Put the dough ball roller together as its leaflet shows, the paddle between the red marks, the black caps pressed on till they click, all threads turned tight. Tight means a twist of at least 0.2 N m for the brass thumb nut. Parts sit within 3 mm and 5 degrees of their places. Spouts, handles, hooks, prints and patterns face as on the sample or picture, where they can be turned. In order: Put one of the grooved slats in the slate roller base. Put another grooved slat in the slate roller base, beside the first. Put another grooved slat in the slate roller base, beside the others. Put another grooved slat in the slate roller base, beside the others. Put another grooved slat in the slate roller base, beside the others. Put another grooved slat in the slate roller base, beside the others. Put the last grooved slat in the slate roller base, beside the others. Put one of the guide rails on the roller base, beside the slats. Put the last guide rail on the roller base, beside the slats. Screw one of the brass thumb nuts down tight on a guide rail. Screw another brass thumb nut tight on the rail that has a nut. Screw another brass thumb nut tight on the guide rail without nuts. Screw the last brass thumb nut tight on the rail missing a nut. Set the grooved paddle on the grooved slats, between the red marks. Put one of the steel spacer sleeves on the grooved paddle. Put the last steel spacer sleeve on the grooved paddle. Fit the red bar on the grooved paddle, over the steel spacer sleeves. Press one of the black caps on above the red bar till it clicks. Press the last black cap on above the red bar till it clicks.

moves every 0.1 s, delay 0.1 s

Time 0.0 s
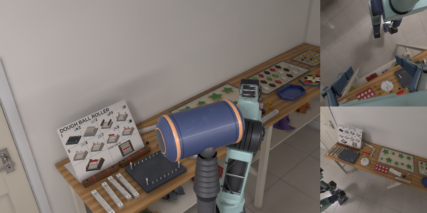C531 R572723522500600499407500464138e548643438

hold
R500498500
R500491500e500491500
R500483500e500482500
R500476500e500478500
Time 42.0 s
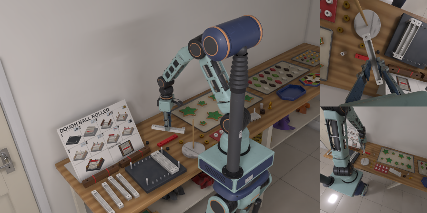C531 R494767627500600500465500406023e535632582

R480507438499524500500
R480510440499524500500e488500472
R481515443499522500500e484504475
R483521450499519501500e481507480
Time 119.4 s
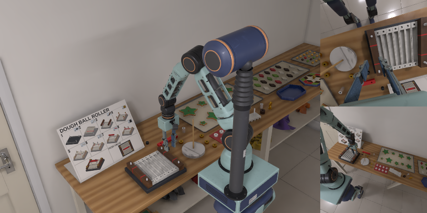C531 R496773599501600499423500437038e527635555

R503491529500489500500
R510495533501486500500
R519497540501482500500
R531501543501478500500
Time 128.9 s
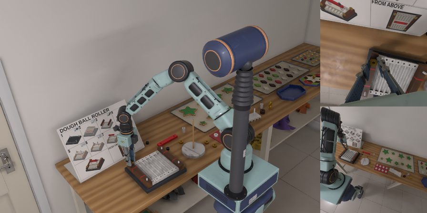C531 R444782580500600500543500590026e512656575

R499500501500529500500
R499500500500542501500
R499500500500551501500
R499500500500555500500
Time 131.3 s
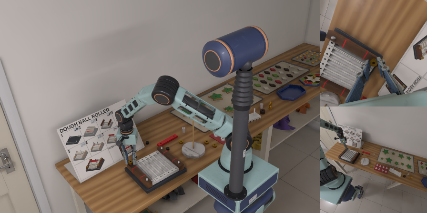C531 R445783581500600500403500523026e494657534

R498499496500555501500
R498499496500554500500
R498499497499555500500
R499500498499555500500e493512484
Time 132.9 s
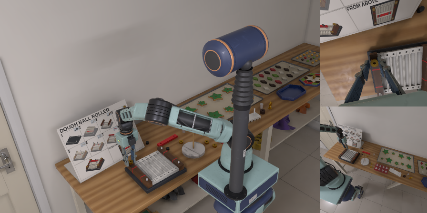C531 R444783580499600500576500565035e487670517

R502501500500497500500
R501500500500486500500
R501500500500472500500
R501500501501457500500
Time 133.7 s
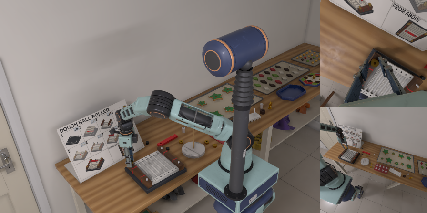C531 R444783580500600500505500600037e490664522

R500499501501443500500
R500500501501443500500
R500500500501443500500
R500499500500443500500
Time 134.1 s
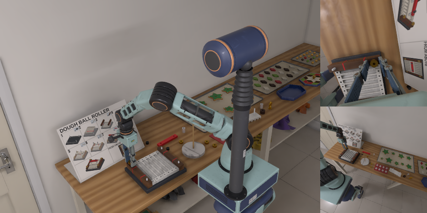C531 R444783580500600500428500570037e492660530

R501499500500444500500
R500499501501443500500e507493515
R500500500501443500500
R500500500500444500500
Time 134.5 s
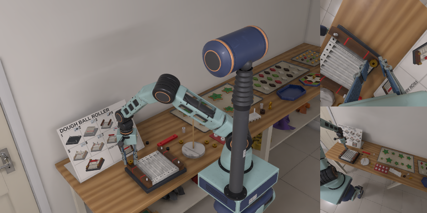C531 R444783580500600500400500491037e496656537

R501500501500442500500
R500500501501442500500
R500500500501443500500
R500500500500444499500
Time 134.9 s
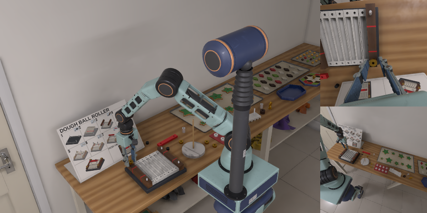C531 R444783580500600500441500419037e499653545

R500500501500443499500e506498515
R500500500500443500500
R501500499501444500500
R501500501501444500500
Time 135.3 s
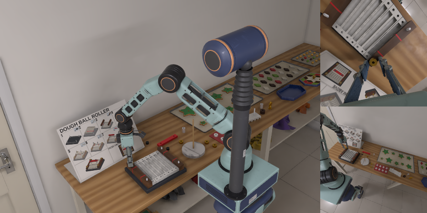C531 R444783580500600500522500402037e502653552

R500499501500444500500
R500500500500443500500
R500500500500442500500
R500500500500443500500
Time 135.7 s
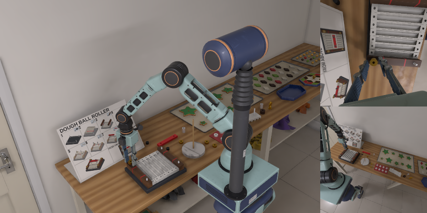C531 R444782580500600500588500452037e506652560

R500500501501443500500
R501500500501443500500
R501500500500443499500e507505515
R500500500500444499500
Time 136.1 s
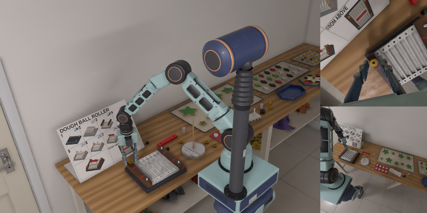C531 R444782580500600500594500535037e510654568

R500500500500445500500
R501500500500453500500
R500501500500463500500
R499500500500479500500e504505511
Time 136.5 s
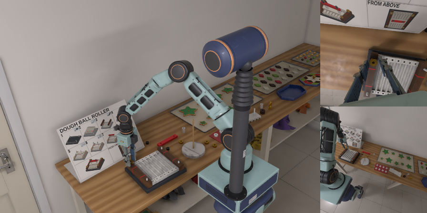C531 R444782580500600500542500591037e512656575

hold
hold
hold
hold
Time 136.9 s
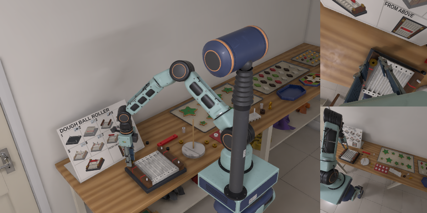C531 R444782580500600500524500597037e514657578

hold
R500500500500500500476
hold
hold
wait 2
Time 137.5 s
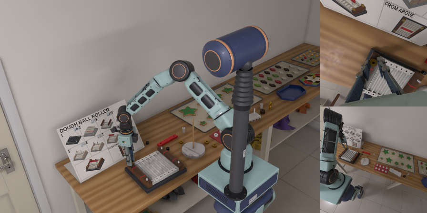C531 R444782580500600500524500597026e513657578

hold
R500500500500508500500
R500500500500521500500
R500500500500535500500
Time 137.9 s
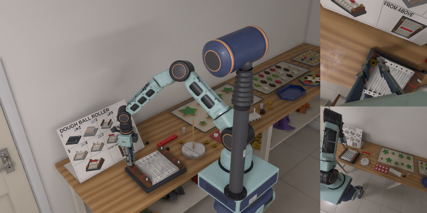C531 R444782580500600500528500596025e513657577

R500500500500548500500
R500500500500555501500
R500500500500557501500
R500500500500557500500
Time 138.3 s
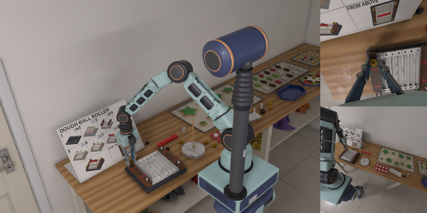C531 R444782580500600500581500559025e511655572

R500500500499557500500
R500500500499558500500
R499500500500557500500e490497479
R499500500500557500500
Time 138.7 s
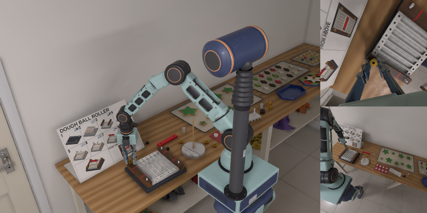C531 R444782580500600500597500478024e508653565

R499500500500557500500
R499500500500557500500
R499500500500557500500
R499500500499556500500
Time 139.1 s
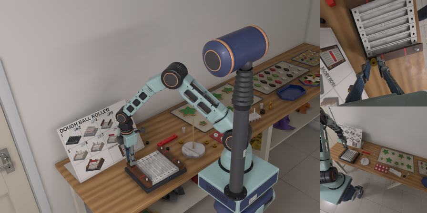C531 R444782580500600500547500412024e504652556

R499500500499556501500e492502481
R499500500499557501500
R499500500500557500500
R499500500499557500500
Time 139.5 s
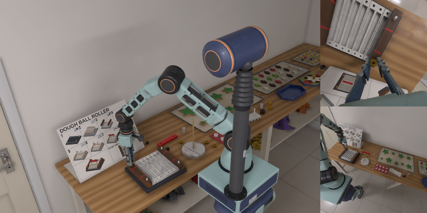C531 R444783580500600500465500406024e501653548

R499500500499557500500
R499500500499558500500
R499500500500557500500
R499500500500556500500
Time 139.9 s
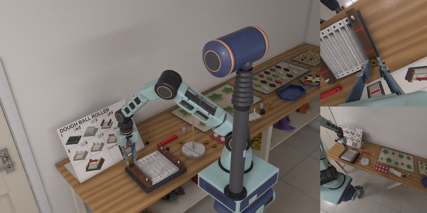C531 R445783581501600500406500465024e497655541

R499500500500557501500e491507481
R499500500500557501500
R498500500499557500500
R498500500499556500500
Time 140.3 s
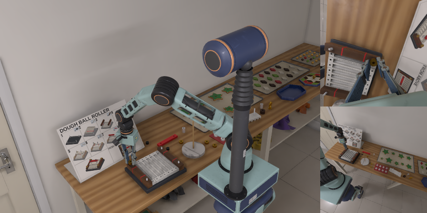C531 R445783581500600500412500548024e494658533

R498500500500557500500
R498501500500557500500e492512481
R498501500500557500500
R498501500500557500500
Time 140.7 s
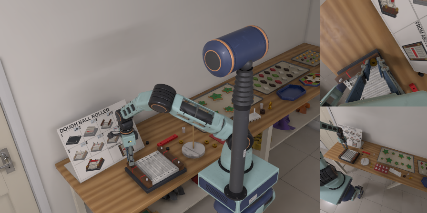C531 R445783581500600500478500597024e491662526

R498501500499557501500
R498501500499552501500
R498501500499543500500e495512488
R498501500500529500500
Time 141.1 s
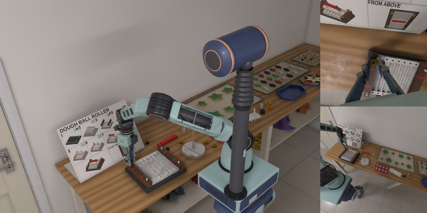C531 R445783581500600500556500583024e488667520

R498501500500513500500
hold
hold
R498501500500500501513
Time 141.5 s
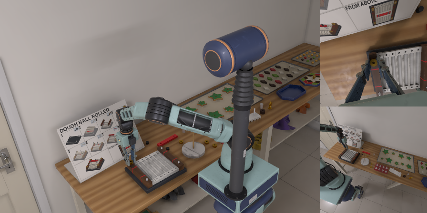C531 R445783581500600500576500565024e487670518

hold
hold
hold
R502501500500497499500
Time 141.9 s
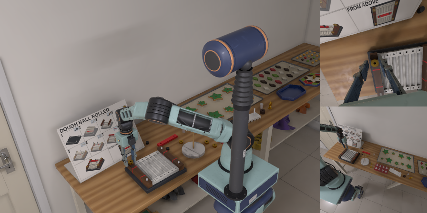C531 R444783581499600500576501565037e487669518

R501500500500485499500
R500500500500471500500
R500500500500458500500
R501500500500449500500
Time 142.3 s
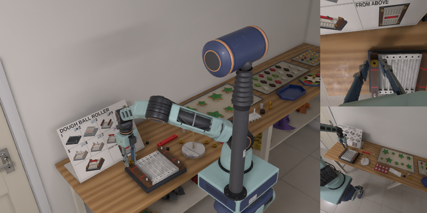C531 R444783581500600500560500580037e488668519

R500500500501444500500
R500499500501443501500
R500499500500443500500e507489514
R501500500500443500500
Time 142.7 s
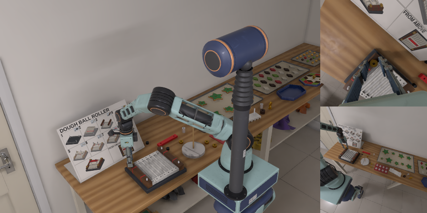C531 R444783581500600500484500599037e491662526

R500500500501443500500
R500500500501444500500
R500499500500443500500
R500500500500443500500
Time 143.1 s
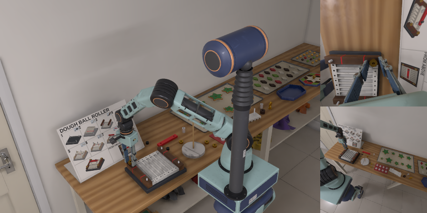C531 R444783581500600500415500553037e494658532

R500500500500443500500
R500500500501443500500e506495515
R500499501501443500500
R501500500500443500500
